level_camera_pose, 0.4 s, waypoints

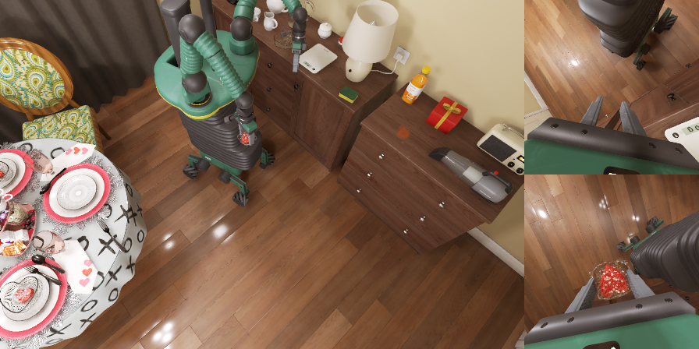R -69 1233 836, 0 100 0, -59 0 81, 62. L 184 1250 1299, -1 92 -38, 20 38 90, 39. Base. Camera 1436, 0 89 46, 100 0 0
R483808459500600500441500581062 L546812575499592462520538590039 B500500500

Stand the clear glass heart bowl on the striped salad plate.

L546812575498592462520538590039 B475527596
